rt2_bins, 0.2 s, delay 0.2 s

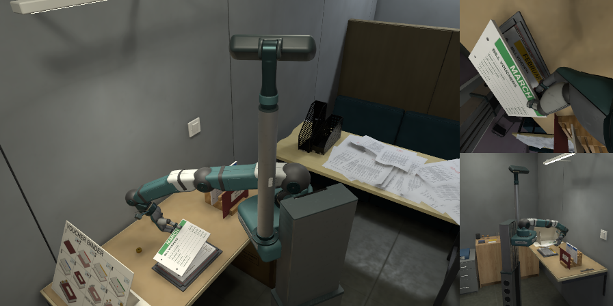R 300 409 126, -60 -79 -9, 13 1 -99, 0, tips 17 38 124, 21 54 125, 4 52 124. Base. Camera -771 536 1188, 79 -28 -54, -36 -93 -4

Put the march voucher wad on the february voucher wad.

0 128 124 122 125 127 125 255 128 128 128 128 128 128 128 128 128 128 128 128
